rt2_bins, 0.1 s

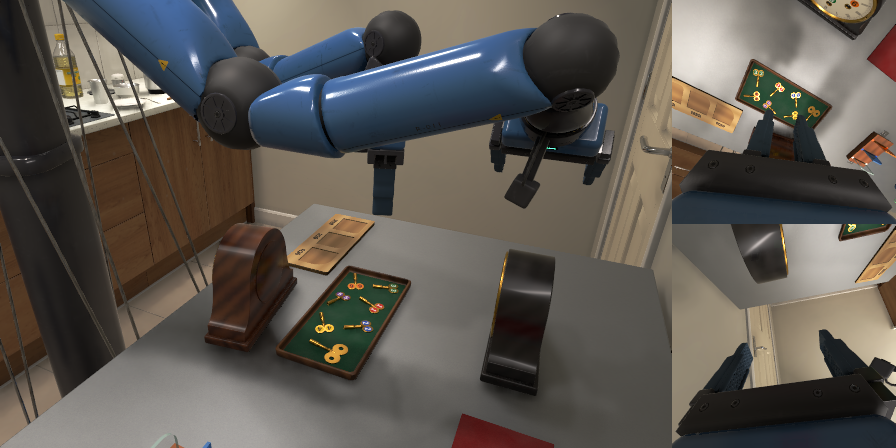R 710 -227 295, 26 72 -64, -94 35 1, 94. L 514 -154 207, -1 0 -100, -4 -100 0, 30. Base. Camera 487 -824 493, -6 90 -44, 100 6 0

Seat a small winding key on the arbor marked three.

0 128 128 128 128 128 128 0 128 128 128 128 128 128 173 129 125 129
